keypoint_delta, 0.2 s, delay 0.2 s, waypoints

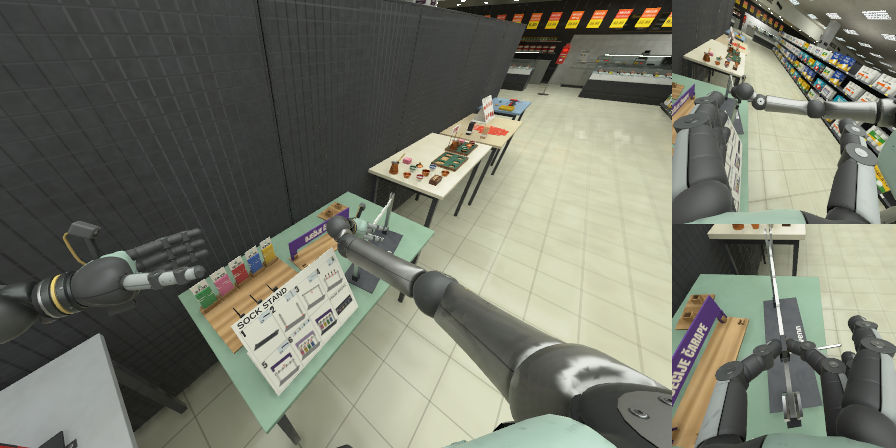R 124 605 704, 50 56 66, 81 -4 -58, 0, tips 0 -10 144, 23 78 145, 0 8 146, -23 78 145. L -247 295 265, 86 7 51, 49 -38 -78, 126, tips 0 76 145, 23 -74 147, 0 -74 147, -23 -74 147. Base. Head -14 40. Camera 892, 0 64 77, 100 0 0

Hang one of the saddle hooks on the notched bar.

R500524500504500497496500503t500511495i500500500m500484492r500500500 L501500500499500499499499500 B500499500 E499500
